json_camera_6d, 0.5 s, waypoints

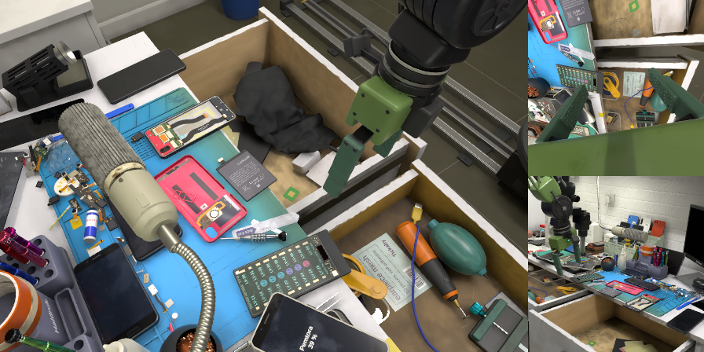R 126 -15 509, -17 63 76, 70 -47 54, 104. Camera 610, -5 -56 -83
{"arm": {"position": [0.126, -0.015, 0.509], "rotation": [-0.696, -0.619, 0.363, 0.698, -0.467, 0.543], "gripper": 0.104}}

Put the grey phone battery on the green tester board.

{"arm": {"position": [0.065, -0.030, 0.539], "rotation": [0.010, -0.671, 0.741, 0.975, 0.171, 0.142], "gripper": 0.104}}
